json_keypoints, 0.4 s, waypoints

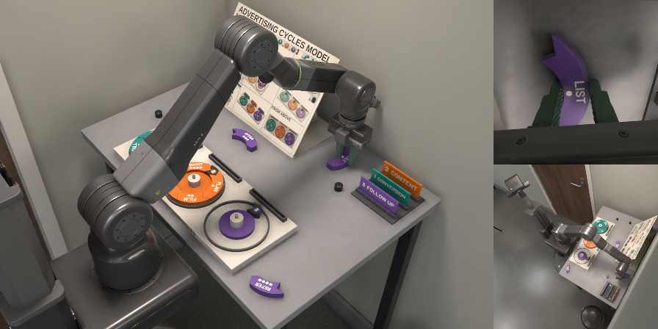R 710 -66 22, 0 0 -100, 11 -99 0, 30. Base. Camera -210 -767 1040, 46 57 -68, 77 -63 0
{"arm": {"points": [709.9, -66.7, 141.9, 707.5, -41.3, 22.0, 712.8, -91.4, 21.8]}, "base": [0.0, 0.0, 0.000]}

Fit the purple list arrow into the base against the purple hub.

{"arm": {"points": [710.6, -66.6, 156.9, 709.0, -56.8, 36.9, 711.1, -76.7, 36.9]}, "base": [0.0, -0.1, 0.000]}
